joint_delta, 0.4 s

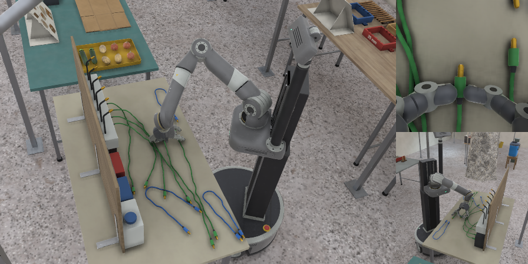R joints 28 62 62 117 124 -90 79, 514 74 816, 6 -38 -92, -88 -45 13, 7, tips 0 -18 158, 30 99 175, 0 12 161, -30 104 172. Torso joints 741. Base. Camera 231 1498 2454, 5 -68 -73, -98 -17 9

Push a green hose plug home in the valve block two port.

R493465518509513464469493t500509495i500493502m500483489r500491505 B500500500
